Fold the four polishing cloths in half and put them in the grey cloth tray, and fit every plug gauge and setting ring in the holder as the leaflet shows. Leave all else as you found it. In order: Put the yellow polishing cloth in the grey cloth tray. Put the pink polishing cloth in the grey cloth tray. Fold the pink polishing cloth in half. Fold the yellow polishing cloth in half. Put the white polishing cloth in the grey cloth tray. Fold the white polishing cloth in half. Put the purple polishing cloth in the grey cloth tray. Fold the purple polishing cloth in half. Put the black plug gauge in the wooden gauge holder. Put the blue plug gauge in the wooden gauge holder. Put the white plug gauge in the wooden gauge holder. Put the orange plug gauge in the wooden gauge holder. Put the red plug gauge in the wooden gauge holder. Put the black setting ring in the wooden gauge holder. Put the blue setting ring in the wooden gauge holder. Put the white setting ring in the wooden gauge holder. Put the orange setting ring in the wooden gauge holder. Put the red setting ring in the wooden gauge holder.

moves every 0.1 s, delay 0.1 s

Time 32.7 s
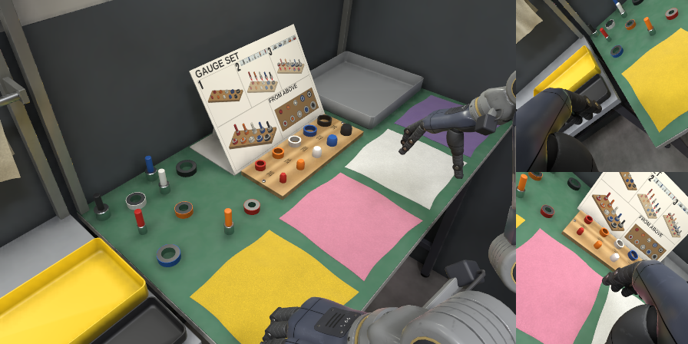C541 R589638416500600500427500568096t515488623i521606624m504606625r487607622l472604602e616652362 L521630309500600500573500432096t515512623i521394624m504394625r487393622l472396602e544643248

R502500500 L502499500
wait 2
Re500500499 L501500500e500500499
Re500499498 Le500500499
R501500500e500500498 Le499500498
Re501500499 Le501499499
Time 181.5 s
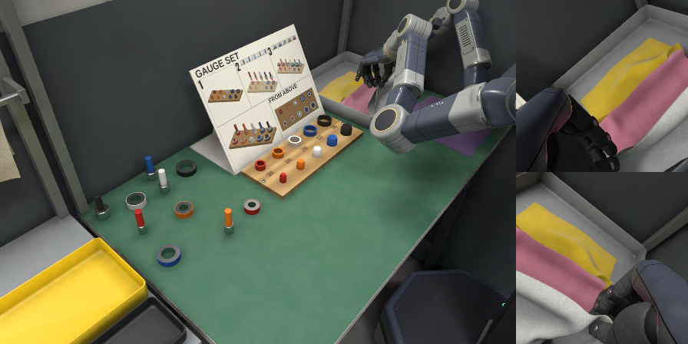C541 R625664577499600494424503565000t514540624i521551626m503550625r487547621l472549609e657659505 L592664543510599505560497420000t516470623i521457623m504458623r488453621l472412610e581644450

R493509506499500499500 L492510506499500499500e498497501
R492509506 L492509507499500499500
R491509507500500499500 L491509507
R491509507500500499500 L492509507500500499500
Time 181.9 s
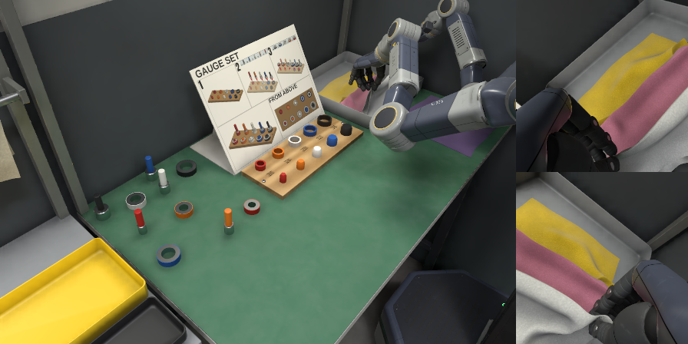C541 R621668580500600493424505564000t514540624i521551626m503550625r487547621l472549609e656658506 L588668546512599503560496420000t516470623i521457623m504458623r488453621l472412610e581643451

R492508507499500499500 L492509507499500499500
R492508507 L491509507499500499500
R491509507 L491509508
R491509507499500499500 L491509507500500499500
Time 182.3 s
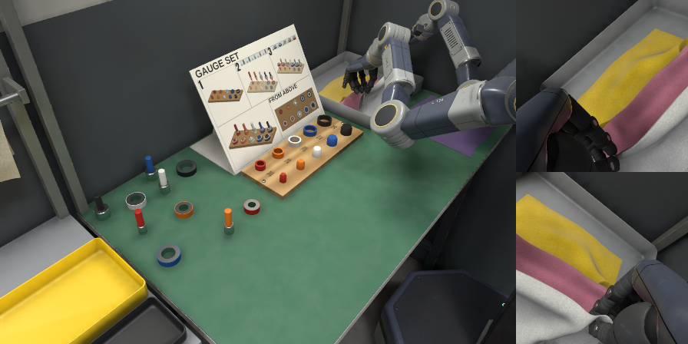C541 R617673584502600491424507564000t514540624i521551626m503550625r487547621l472549609e655657508 L584673550513599502559493420000t516470623i521457623m504458623r488453621l472412610e582642453

R492508507 L491508507499500499500
R492508507499501499500 L491508507499500499500
R492508508 L492509507499500499500
R491508508500500499500e493492506 L491508508499500499500
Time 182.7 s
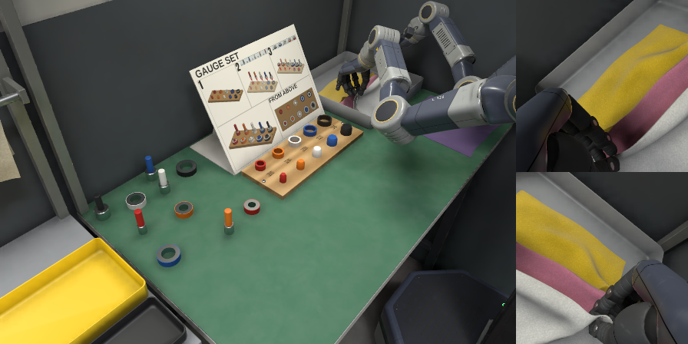C541 R613677587503599489424509565000t514540624i521551626m503550625r487547621l472549609e654655511 L580677554515599500559491420000t516470623i521457623m504458623r488453621l472412610e582640455

R492507506499500498500 L492507507499499499500
R493506505 L493506505500500499500
R495504504 L495504503500500499500
R497502502500500500500 L496502502
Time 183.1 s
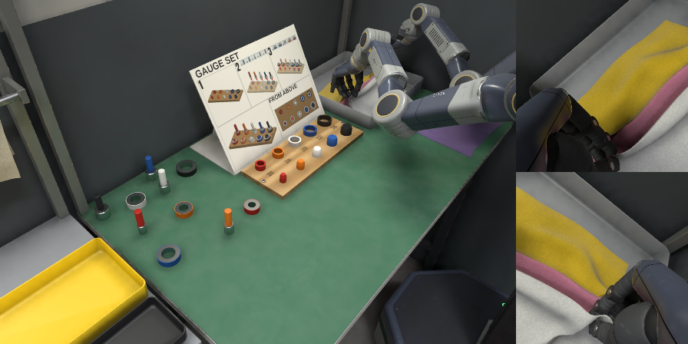C541 R610680590505599488424512564000t514540624i521551626m503550625r487547621l472549609e652653512 L577680557517599499559489420000t516470623i521457623m504458623r488453621l472412610e583638457

R499500501
L500499500500500500500
hold
hold
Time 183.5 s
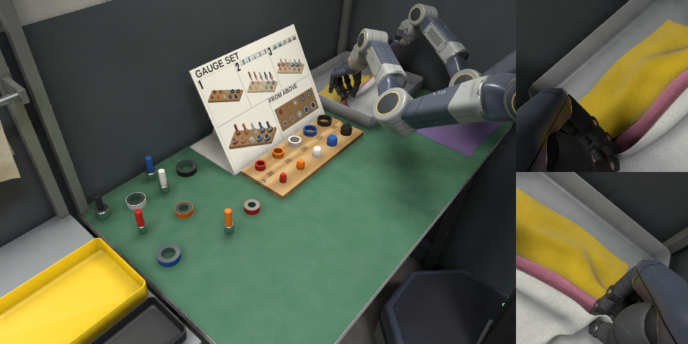C541 R610680591505599488424512564000t514540624i521551626m503550625r487547621l472549609e652652513 L576680557517598498559488420000t516470623i521457623m504458623r488453621l472412610e583637459

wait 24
R498500500500500499500 L499501500
R496502502 L497502502500500499500
R494502505499500499500 L496503504499500499500
R493503507 L494503505
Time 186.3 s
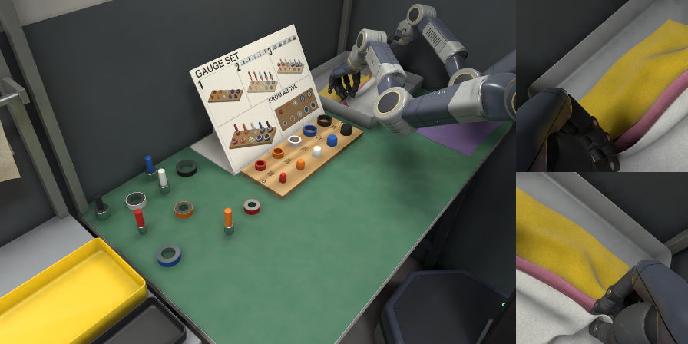C541 R609681591506599488424513564000t515540624i521551626m503550625r487547621l472549609e651651514 L576681558518598498559488420000t516470623i521457623m504458623r488453621l472412610e584637459

R492503507 L493503506499500499500
R492502507499500499500 L493502506
R493501505 L494501504
R495500504500500499500 L496500503500500499500
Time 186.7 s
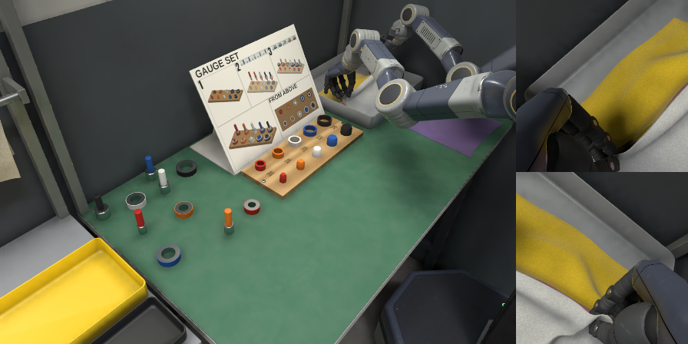C541 R605683595508599486425515564000t515540624i521551626m503550625r487547621l472549609e649647519 L572683561519598496559485420000t516470623i521457623m504458623r488453621l472412610e585633463

hold
hold
hold
hold
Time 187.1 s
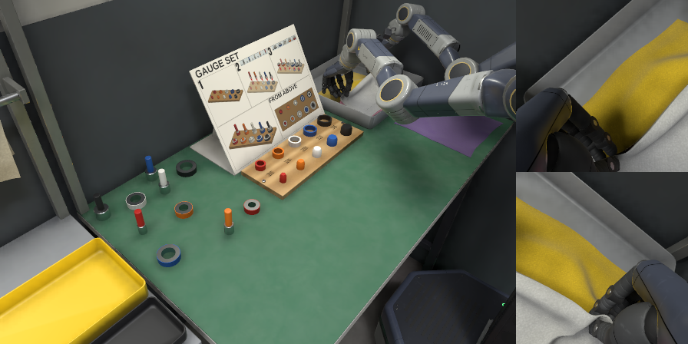C541 R604683596509599486425516564000t515540624i521551626m503550625r487547621l472549609e649647519 L571683562520598496559485420000t516470623i521457623m504458623r488453621l472412610e586632464

R500499499
L500500498
hold
L500499498
hold
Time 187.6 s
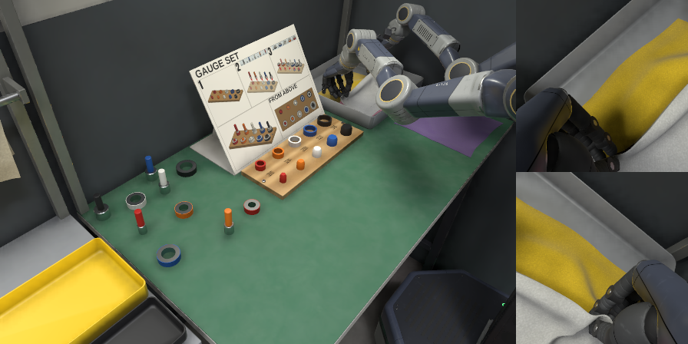C541 R604683596509599486425516564000t515540624i521551626m503550625r487547621l472549609e649647519 L571683562520598496559485421000t516470623i521457623m504458623r488453621l472412610e586633464

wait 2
Rt505536480i498478489m502492495r500501501 Lt503469487i498515492m501505497r500499501l501500500
Rt503521490i499491495m501501498r499508502l498507501 Lt501479493i499503498m500494500r500495500l500502500
Rt501495499i500510500m501515501r499521502l498518501 Lt499498500i500483502m499483502r498480502l501509501
Rt500481501i500518501m500519501r500520500l499521501 Lt499508501i501474502m500473502r499479501l501509500
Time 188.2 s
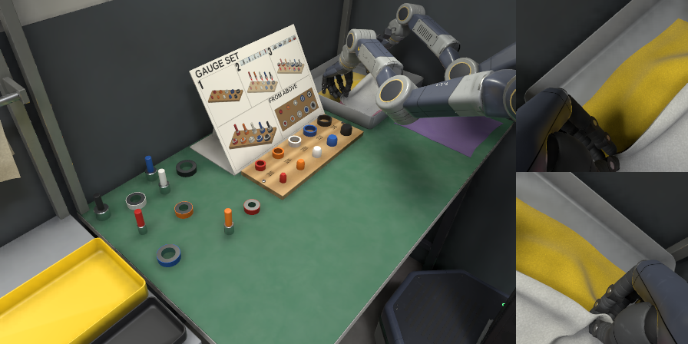C541 R604683596509599486425516564000t515541623i521553626m504552624r487551623l471553610e649647519 L571683562520598496559485421000t516469623i520454624m504454623r488450621l472414610e586633464

Rt500477501i500520499m501517500l502519499 Lt499514502i500477501m501479501r500481500l500506499
Rt500482501m500511500r501508498l503508499 Lt499512501i500483500m501485500r500490499
Rt500494500i500506499r501506499l501505499 Lt500505500i500493500m500493500r501495499
Ri500501500 Li500498500l500503500
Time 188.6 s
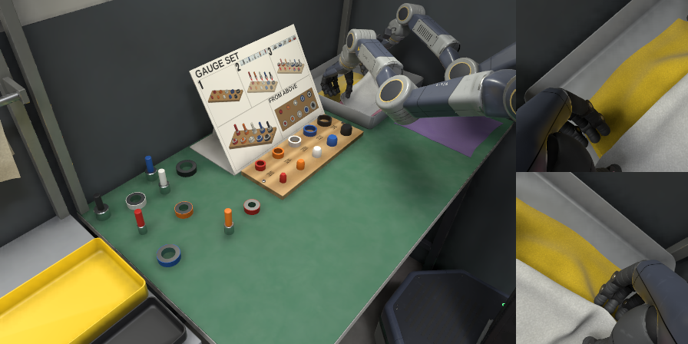C541 R604683596509599486425516564038t515520624i521573625m504572625r487571621l473573609e649647519 L571683562520598496559485421036t515479624i521427625m504428625r487428622l472422609e586633464

Rr500502500 Lr501499500
R500497499i500499500 L500497499
R500496499 L500496499
R501494499 L501494498
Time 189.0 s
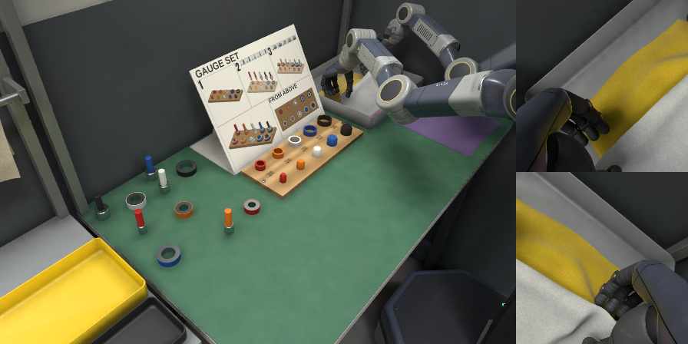C541 R604682596509599486425516564037t515521624i521573625m504573625r487573621l472575609e649646519 L571682562520598496559485421037t515480624i521428625m504427625r488427622l472425609e586632464

R501492498 L501491498
R501488497 L501488498
R503486496 L503486497
R506486494 L506486494
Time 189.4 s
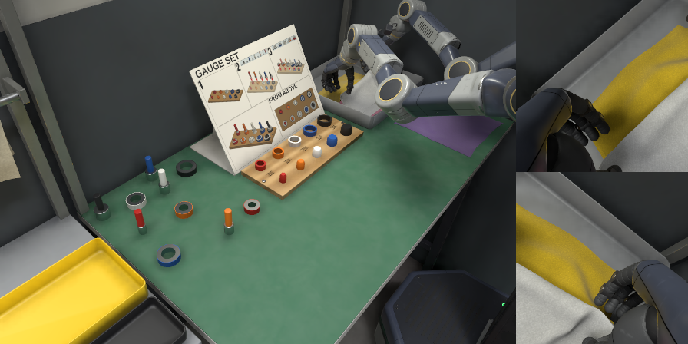C541 R604678595508599486425516564037t515521624i521573625m504573625r487573621l472575609e648646519 L572678562520598496559485421037t515480624i521428625m504427625r488427622l472425609e585632464

R509487491 L509487491
R513489487 L513489486e493504491
R516492485 L516492484
R516495484 L517495484
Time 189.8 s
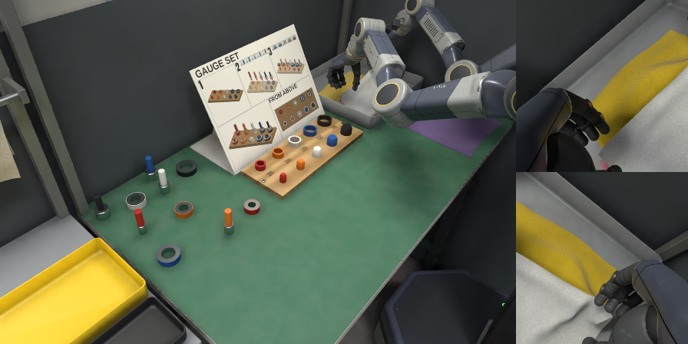C541 R609673591508599486425515564037t515521624i521573625m504573625r487573621l472575609e649648516 L577673557520598497559485421037t515480624i521428625m504427625r488427622l472425609e582634459

R515497486 L515497486499500500500
R510498491 L510499490
R505499495 L505499495
L502500497
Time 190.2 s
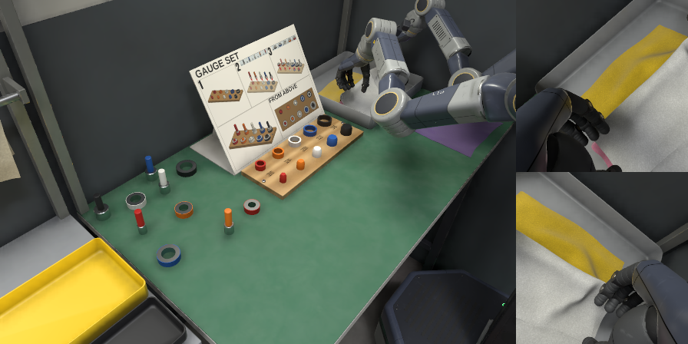C541 R614673587508599486425516564037t515521624i521573625m504573625r487573621l472575609e651651513 L581673553520598496559485421037t515480624i521428625m504427625r488427622l472425609e582637457

hold
R501499499
L501499499
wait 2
L501499500
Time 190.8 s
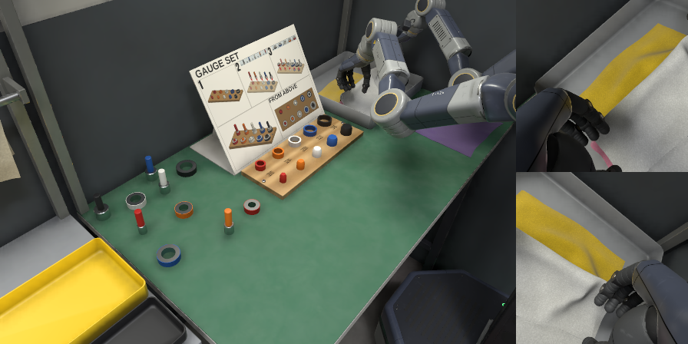C541 R614673587509599486425516564037t515521624i521573625m504573625r487573621l472575609e651651513 L581673553520598496559484421037t515480624i521428625m504427625r488427622l472425609e582637457

hold
hold
hold
R500503499t500506500i500495500m500495500r500494500l500494500 L502503498t500495500i500505500m500505500r500505500l501505500
R500507500r500495500l500495500 L504507498t500492500i500508500m500508500l500507500
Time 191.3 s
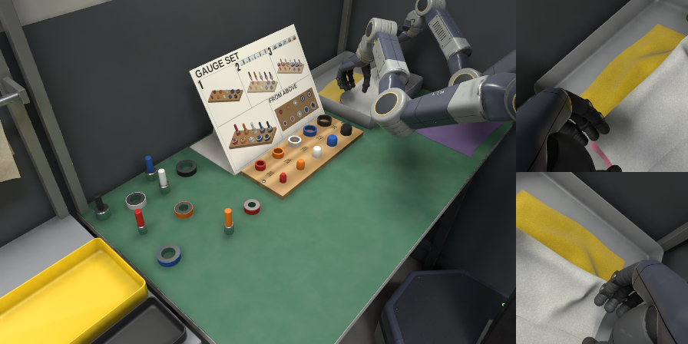C541 R614673587509599486425516564037t515521624i521572625m504573625r487573621l472575609e651651513 L582673553520598496559484421037t515479624i521428625m504427625r488427622l472425609e582637457

R500512500t501510498i500496499m500498499r500495500l501495500 L506511497t500491499i500504499m500502500r500505500l500505500
R499515500t500502500i500498500m500498500l501497500 L507513497t500499500i500502500m500502500r500503500
R499516500t500503500i500497500m500496500r500495500l500495500 L507515496t500498500i500504500m500504500r500505500l500504500
R500515501i500498501m500496501 L507515496t500499501i500503501m500504501
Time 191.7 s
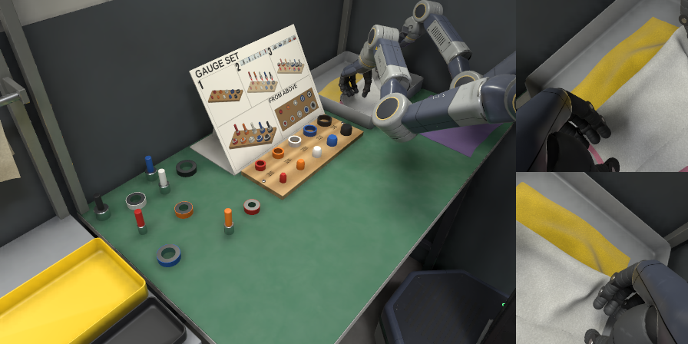C541 R613680587509599486425516564024t515528624i521567625m504568625r487567621l473568609e653653512 L584679552520598496559484421024t515473624i521434625m504433625r488434622l472432610e583641455

R500515500t500502500i500496500m500496500r500496500l500497500e500502498 L505516497i500504500m500504500
R500515499i500499500m500499500 L503516498t500497500m500502500
R500513499t501515496i500492498m500496499r500497500l500497500 L501513499t501489497i500507498m500504499
R501509499t500501500i500498500m500498500r500499500l500499500 L501509499t500498500i501500500m500501500
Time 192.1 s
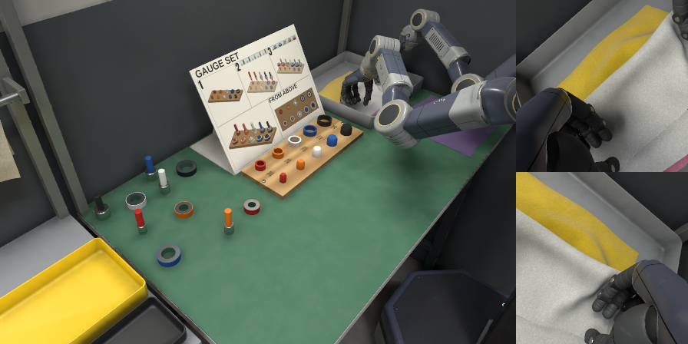C541 R613686587509599485425516564019t515530624i521564625m504564625r487563621l472565609e653654511 L586685551520598496559484421018t516470624i521438625m504437625r488437622l472435610e585643454

R501504499t500506498i500496499m500498499r500497500l500497500 L501504499t500494498i500503499m500502499
Rt501513495i500492497m500495498r500496500l500496500 Lt499504501i500497501m500499500
Rt500501500i500499500m500499500r500497500l500497500 L500499498t499503501
R500499499t500505499i500498500m500498500r500498500
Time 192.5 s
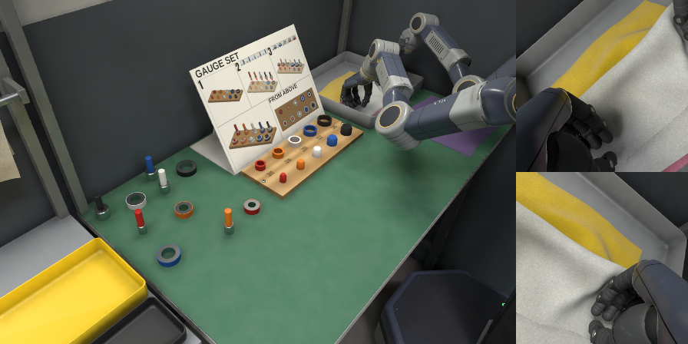C541 R613688588509599486425516564000t516544620i521556623m504559624r487558621l472560609e654655511 L586687551520598496559484421013t515467624i521439625m504438625r488437622l472435610e585644454

Rt499488504i500506502m500503501r500504500l500504500
R500500499m500502501 L501500499
Rr500504500
R501501499 L500501499
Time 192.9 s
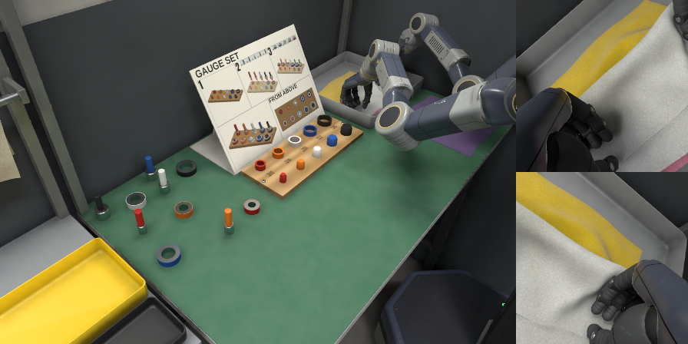C541 R613688588509599486425516564014t515533624i521562625m504562625r487562621l472564609e654655511 L586687551520598496559484421016t515469624i521438625m504438625r488437622l472435610e585644454

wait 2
R500500499
L501500499
R501500499
hold
L501500499
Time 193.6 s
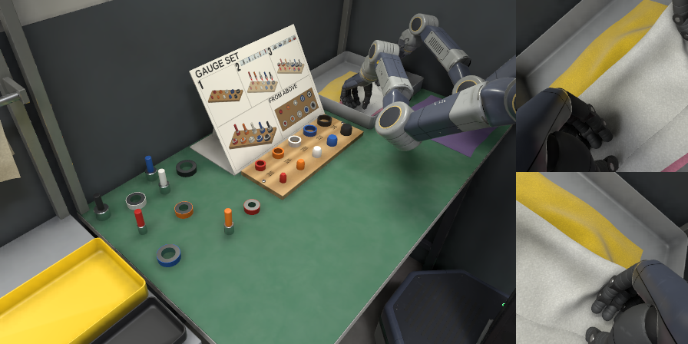C541 R613688588509599486425516564015t515532624i521562625m504562625r487563621l472564609e654655511 L586688551520598496559484421016t515469624i521438625m504438625r488437622l472435610e585644454

hold
R501501499
L500500499
Rm500501501
Lm501500501
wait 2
L501500499
L501501499
hold
Lm499499500
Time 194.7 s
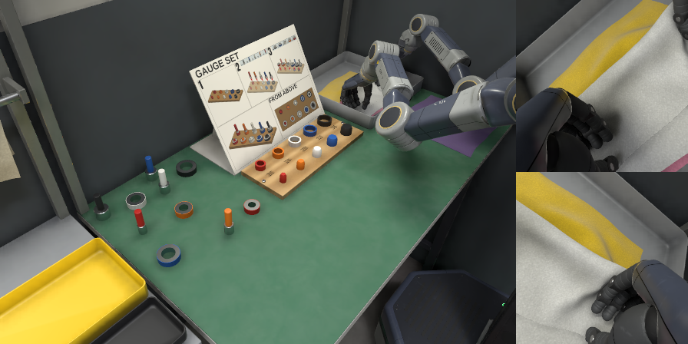C541 R613688588508599486425516564015t515532624i521562625m504562625r487563621l472564609e654656511 L586688551520598496559485421015t515469624i521438625m505438625r488437622l472435610e586644454

R501501498m500502501 L502500498
R503501497 L503500497
R505501496 L504501496
R506501495 L504501496
R506501495 L504501496
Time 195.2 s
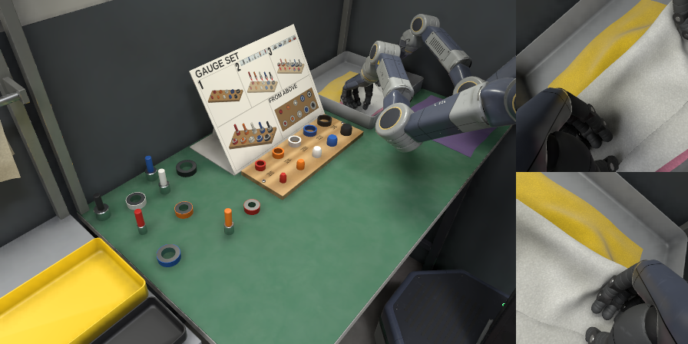C541 R614688587508599486425515564016t515532624i521562625m504563626r487563621l472564609e655657510 L587688551520598496559485421016t515469624i521438625m504437625r488437622l472435610e586645453

R506501496 L504500496
R506501496m500499500 L505500496
R505501495 L505500497r499501500
R505501495 L504500497
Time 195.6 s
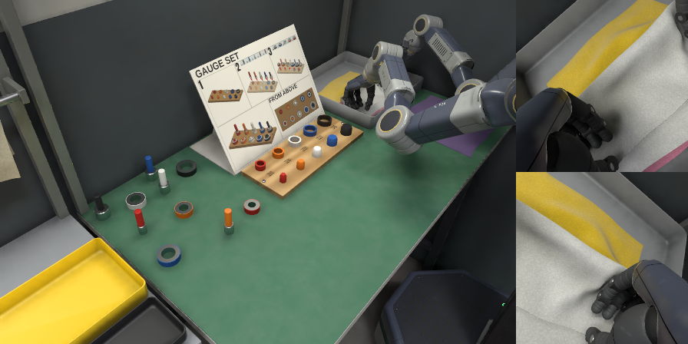C541 R616688586508599486425515564016t515532624i521562625m504563626r487563621l472564609e656658509 L588688549520598496559485421016t515469624i521438625m504437625r488437622l472435610e586646452

R506501495m500499500 L504500496m501500501
R506501496 L504500496
R505500496m500499500 L504500496
R505500496 L504500496r501499500
